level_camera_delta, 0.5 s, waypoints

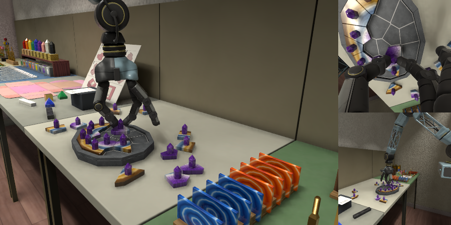R -135 236 716, 4 100 0, 98 -4 21, 10, tips 0 -19 175, 30 96 176, 0 14 178, -30 95 176. Base. Camera 1171, 0 29 96, 100 -1 0

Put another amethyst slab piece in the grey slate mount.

R506511494500501500490t500513495i500500500m500479490r500500500 B500500500
